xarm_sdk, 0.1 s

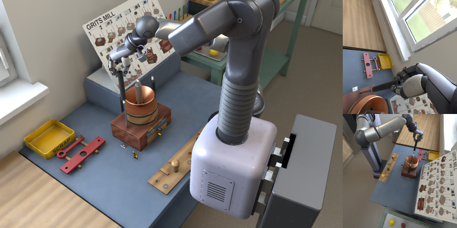R 508 -260 1101, 2 -3 -100, 94 34 1, 10, tips 13 30 104, 20 53 105, 5 51 105, -8 36 47. Base. Camera -55 506 1795, 32 -65 -69, -90 -44 -1
arm.set_servo_cartesian([508.3, -260.3, 1100.8, 179.5, 2.3, 109.9])
arm.set_gripper_position(101)
arm.move_thumb(12.8, 29.8, 104.3)
arm.move_index(19.7, 53.2, 104.6)
arm.move_middle(4.7, 50.7, 105.0)
arm.move_ring(-8.1, 35.7, 47.1)
base.move(0.0, 0.0, 0.0)

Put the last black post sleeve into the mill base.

arm.set_servo_cartesian([508.3, -260.6, 1092.4, 179.5, 2.3, 109.9])
arm.set_gripper_position(0)
arm.move_thumb(13.2, 41.9, 100.3)
arm.move_index(18.7, 47.3, 102.8)
arm.move_middle(4.6, 44.0, 102.1)
arm.move_ring(-8.1, 34.9, 47.7)
